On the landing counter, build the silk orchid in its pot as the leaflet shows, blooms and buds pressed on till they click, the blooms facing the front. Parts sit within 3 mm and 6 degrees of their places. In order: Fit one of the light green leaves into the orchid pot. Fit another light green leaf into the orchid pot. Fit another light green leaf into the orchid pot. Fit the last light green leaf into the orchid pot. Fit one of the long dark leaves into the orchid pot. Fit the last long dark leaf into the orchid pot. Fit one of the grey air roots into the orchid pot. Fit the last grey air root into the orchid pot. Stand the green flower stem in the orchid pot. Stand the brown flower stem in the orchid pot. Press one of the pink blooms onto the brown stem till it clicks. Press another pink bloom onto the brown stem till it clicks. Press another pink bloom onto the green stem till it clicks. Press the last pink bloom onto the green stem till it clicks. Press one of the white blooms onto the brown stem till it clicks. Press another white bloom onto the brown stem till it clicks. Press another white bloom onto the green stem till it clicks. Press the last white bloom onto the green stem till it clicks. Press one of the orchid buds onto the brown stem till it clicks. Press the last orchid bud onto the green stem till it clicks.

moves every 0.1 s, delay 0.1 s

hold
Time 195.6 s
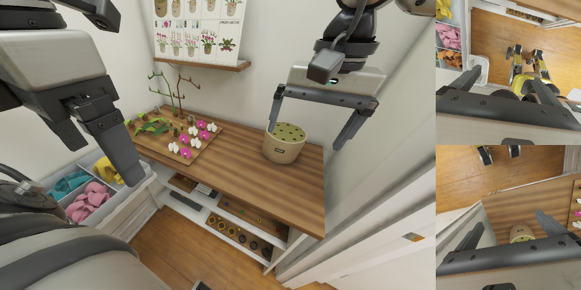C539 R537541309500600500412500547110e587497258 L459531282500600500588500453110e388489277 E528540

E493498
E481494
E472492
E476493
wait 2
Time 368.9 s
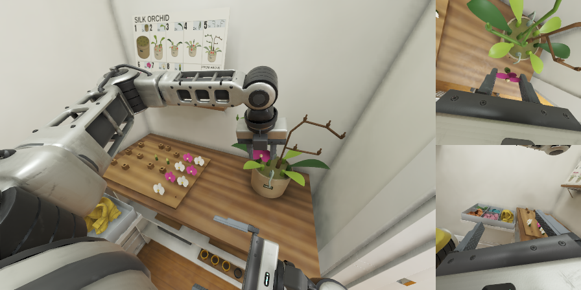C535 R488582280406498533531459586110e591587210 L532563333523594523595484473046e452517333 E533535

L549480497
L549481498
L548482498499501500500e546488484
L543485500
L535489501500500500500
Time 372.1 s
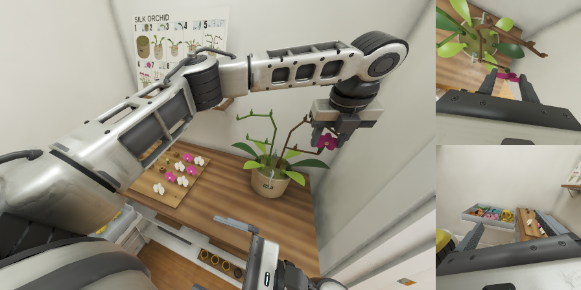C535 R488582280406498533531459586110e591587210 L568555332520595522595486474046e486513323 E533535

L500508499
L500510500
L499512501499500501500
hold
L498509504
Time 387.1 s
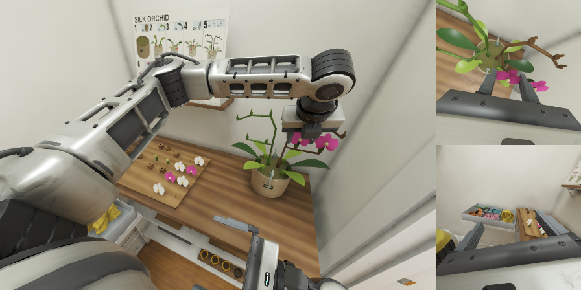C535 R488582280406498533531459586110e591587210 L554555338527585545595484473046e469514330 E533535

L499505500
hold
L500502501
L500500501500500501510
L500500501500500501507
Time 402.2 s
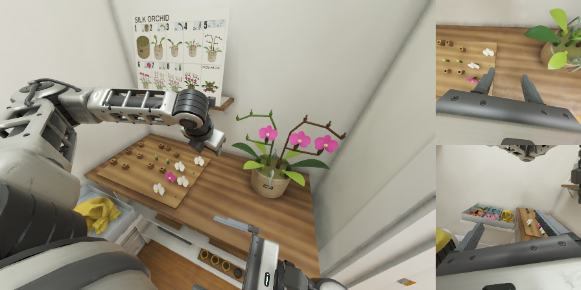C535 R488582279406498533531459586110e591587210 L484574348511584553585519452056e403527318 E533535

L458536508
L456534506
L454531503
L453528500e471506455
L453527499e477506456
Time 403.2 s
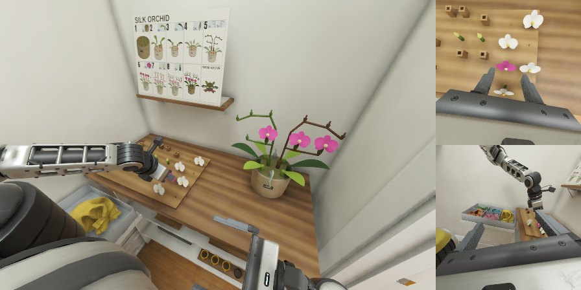C535 R488582280406498533531459586110e591587210 L443605352510584553586519452056e380533286 E533535

L500507503
hold
hold
hold
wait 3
L502507506
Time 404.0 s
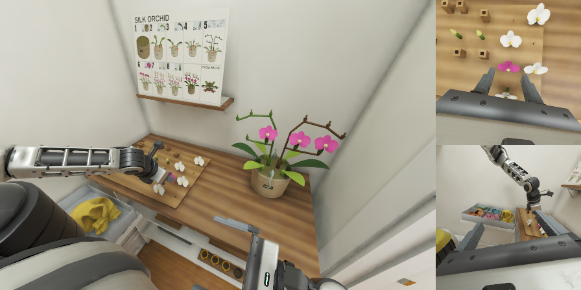C535 R488582280406498533531459586110e591587210 L442609353511584553586519452056e381533288 E533535

L503515511
L503518513
L502518512
L501513509
L501508505
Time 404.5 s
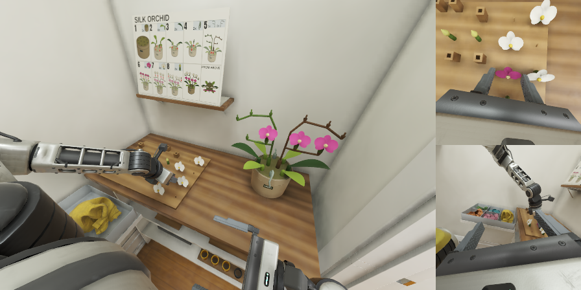C535 R488582279406498533531459586110e591587210 L443616358511584553586519452056e385533296 E533535

L500504502
hold
hold
L501499500500500500460
L501499500500500500460
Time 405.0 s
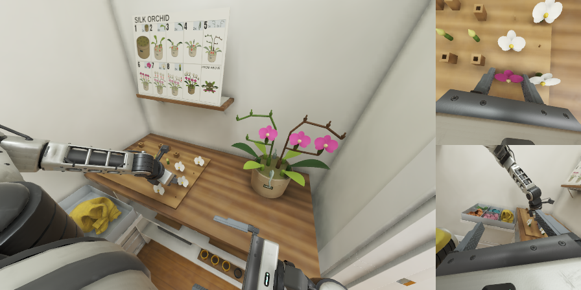C535 R488582280406498533531459586110e591587210 L443618360510584553586519452055e386534298 E533535

L501500500500500500460
L501500500500500500490
L501500500500500500490
L501500500500501500490
hold
hold
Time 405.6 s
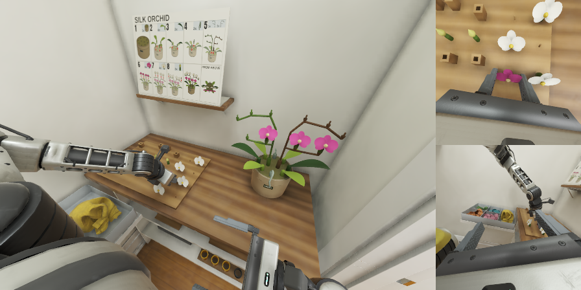C535 R488582280406498533531459586110e591587210 L443618360510584553585520452046e386534298 E533535

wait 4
L501491500
L502481499
L507472499
L513467499499499500500
L523463500
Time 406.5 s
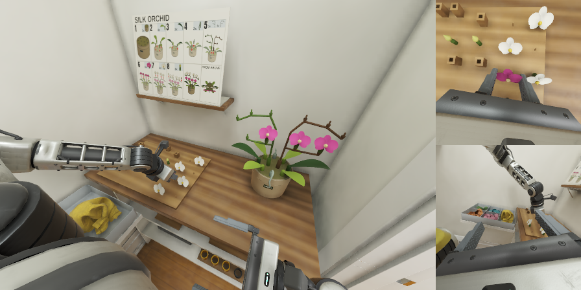C535 R488582280406498533531459586110e591587210 L445609359511584553585520452046e384533295 E533535

L532462499498500500500
L537463497
L539465495499500501500
L539465494498500501500
L539465494498500500500
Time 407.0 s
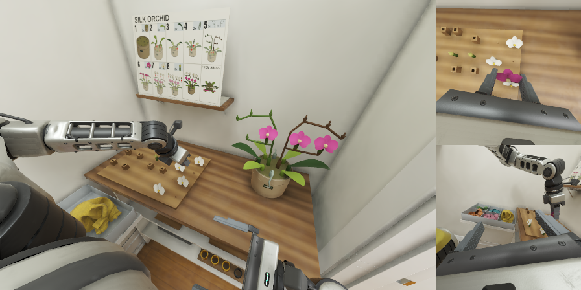C535 R488582280406498533531459586110e591587210 L462591358510585551585519452046e390532304 E533535

L539465493
L539466492498500500500e531484528
L540466492e534480527
L540466493499500500500
L541468494498500500500
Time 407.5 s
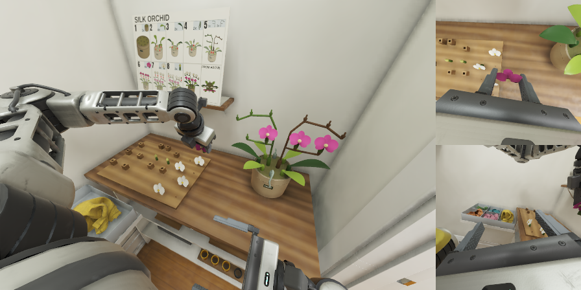C535 R488582279406498533531459586110e591587210 L483571354510587548585517451046e406524320 E533535

L542469495
L544471497499500500500
L545474499499500500500
L541479500499500500500e541483508
L534485501e534486504
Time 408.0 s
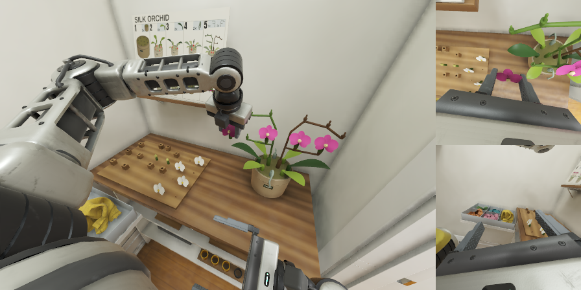C535 R488582279406498533531459586110e591587210 L509554352509589545585516451046e434512331 E533535

L523492501e523492502
L514497501
L507499501
hold
hold
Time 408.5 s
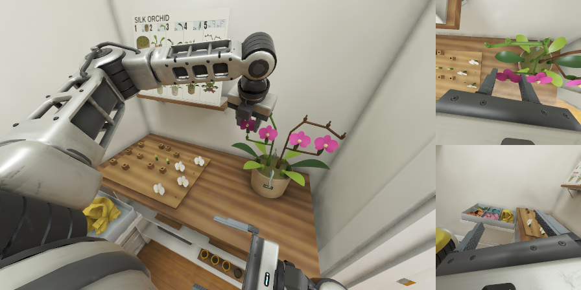C535 R488582280406498533531459586110e591587210 L518551352509589545586516451046e441510331 E533535

hold
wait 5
L499502500502500501500
L499504499503499502500
L500503499503499501500
hold
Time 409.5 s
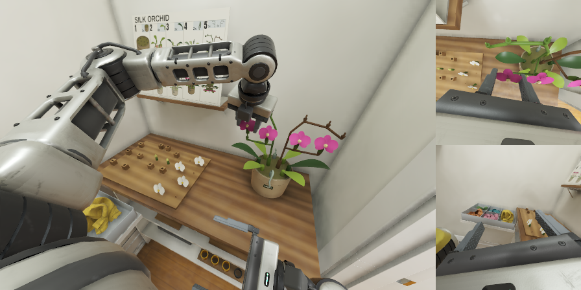C535 R488582279406498533531459586110e591587210 L518552352508588547586518452046e442510331 E533535

L500503500500500500500
L500506500
L500505500
hold
hold
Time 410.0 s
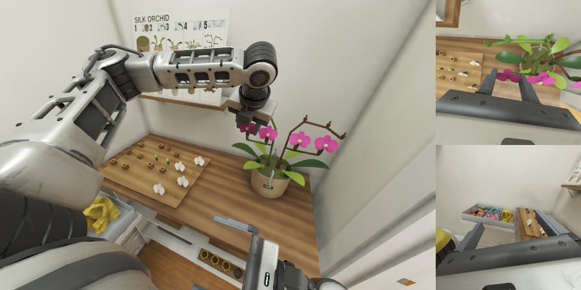C535 R488582279406498533531459586110e591587210 L518554352508587548586519452046e442511331 E533535

L500503500
L500506500
L500508500
L499508500
L500510500
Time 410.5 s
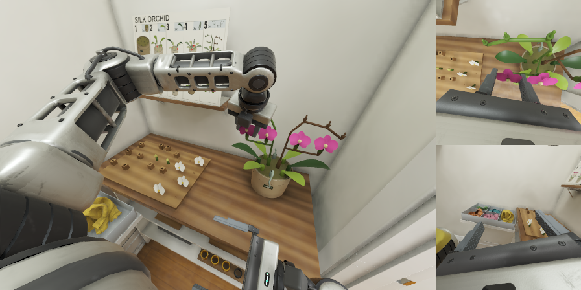C535 R488582280406498533531458586110e591587210 L518555352508587549586519452046e442512332 E533535

L501512501
hold
L502509501
L503505501
L504500501
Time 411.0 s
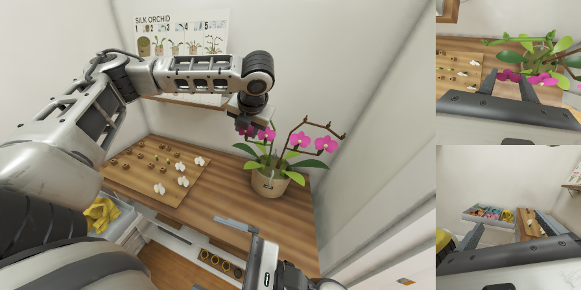C534 R488582280406499533531458586110e591587210 L517556352507587550586520453046e442512332 E533535

L504497501
L502497501
L501497500
hold
hold
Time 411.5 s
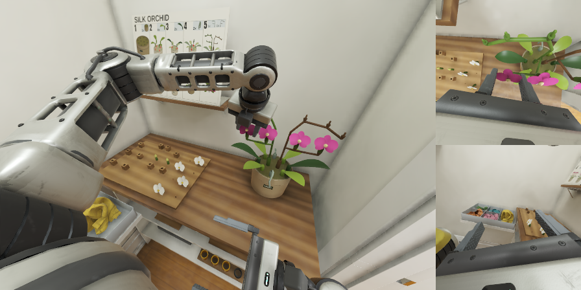C535 R488582279406498533531459586110e591587210 L518555352507587548586520452046e442512332 E533535

hold
hold
hold
L500503500
L501506500
hold
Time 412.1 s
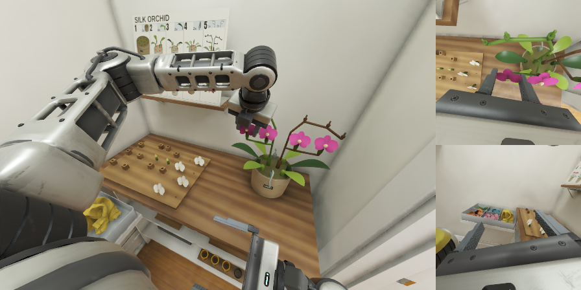C535 R488582280406498533531459586110e591587210 L518555353507587549586520452046e442512332 E533535

L501503500
L501502500
L501500500499500500510
L501500501499500500507
hold
hold
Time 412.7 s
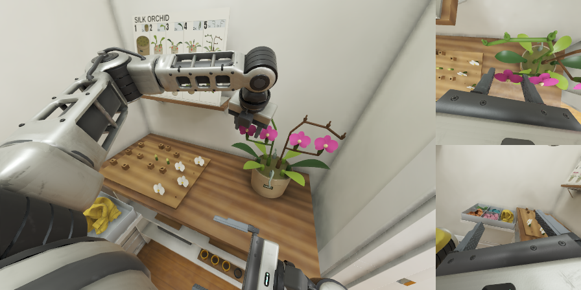C535 R488582279406498533531459586110e591587210 L518555352507587548586520452055e443512332 E533535

hold
hold
L499492495
L498484491e499490497
L497484490e498490497
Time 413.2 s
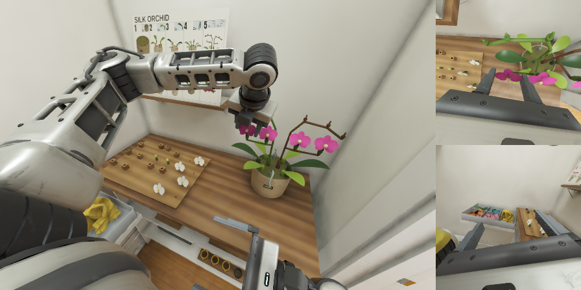C535 R488582279406498533531459586110e591587210 L518553351507587548586519452053e442512332 E533535

L494491492e495495498
L483501493500498499500e483501498
L471510494500496497500
L462519498499496496500
L459527503499496495500
